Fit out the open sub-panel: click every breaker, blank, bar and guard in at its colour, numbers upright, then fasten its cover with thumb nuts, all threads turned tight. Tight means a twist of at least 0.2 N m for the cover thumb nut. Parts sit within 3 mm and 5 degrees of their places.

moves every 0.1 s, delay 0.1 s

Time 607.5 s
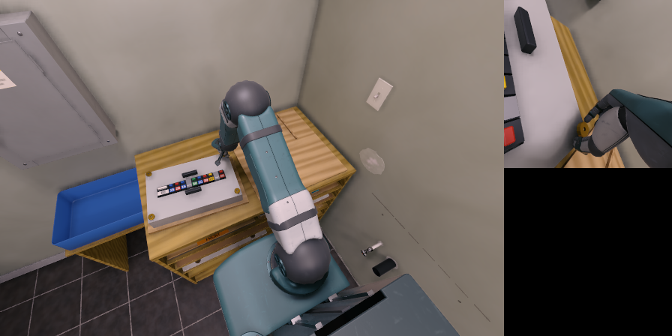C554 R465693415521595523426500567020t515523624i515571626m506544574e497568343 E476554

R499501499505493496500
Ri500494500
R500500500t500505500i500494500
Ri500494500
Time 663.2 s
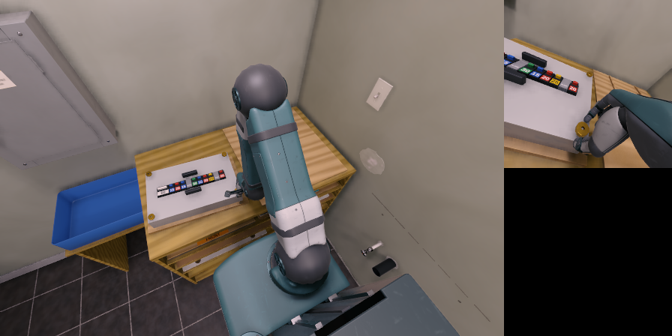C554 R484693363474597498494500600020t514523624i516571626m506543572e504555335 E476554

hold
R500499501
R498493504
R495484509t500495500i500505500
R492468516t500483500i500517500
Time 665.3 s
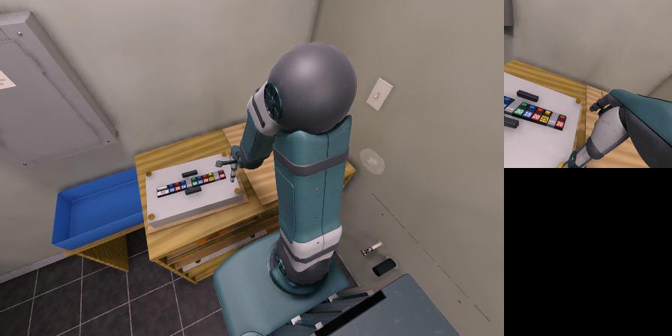C554 R481661371474596498494500600071t515488623i515604624m506543574e517534304 E476554

done
